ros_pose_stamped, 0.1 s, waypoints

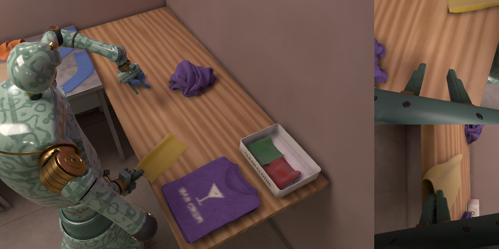R 295 -83 810, 82 39 -41, 36 19 91, 3. L 460 281 952, 26 -46 -85, -96 -12 -23, 40. Base. Camera 191 -825 1984, 27 58 -77, 89 -46 -3
right_pose: {position: {x: 0.2947, y: -0.0826, z: 0.8098}, orientation: {x: 0.442, y: 0.713, z: 0.458, w: 0.293}}
right_gripper: {position: 0.0028}
left_pose: {position: {x: 0.4597, y: 0.2809, z: 0.9519}, orientation: {x: 0.702, y: -0.658, z: 0.262, w: 0.079}}
left_gripper: {position: 0.0398}
base: {forward: 0.0000, left: 0.0000, turn_left: 0.000}

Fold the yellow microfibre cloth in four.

right_pose: {position: {x: 0.2937, y: -0.0830, z: 0.8102}, orientation: {x: 0.442, y: 0.715, z: 0.456, w: 0.292}}
right_gripper: {position: 0.0000}
left_pose: {position: {x: 0.4601, y: 0.2803, z: 0.9514}, orientation: {x: 0.703, y: -0.657, z: 0.260, w: 0.082}}
base: {forward: -0.0001, left: 0.0001, turn_left: 0.000}
